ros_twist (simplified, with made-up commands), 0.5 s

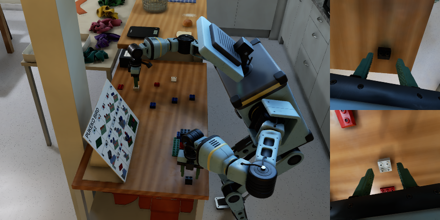R 598 -431 55, -1 -1 -100, 18 98 -1, 52. L 412 303 49, 0 0 -100, -94 33 0, 52. Base. Camera 656 1233 1164, -11 -77 -62, -99 13 1

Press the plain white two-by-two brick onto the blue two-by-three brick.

right_twist: {linear: {x: 0.000, y: -0.003, z: -0.014}, angular: {x: 0.00, y: 0.00, z: 0.00}}
right_gripper: {position: 0.052}
left_twist: {linear: {x: 0.000, y: 0.000, z: 0.000}, angular: {x: 0.00, y: 0.00, z: 0.00}}
left_gripper: {position: 0.052}
cmd_vel: {linear: {x: 0.000, y: 0.000}, angular: {z: 0.000}}
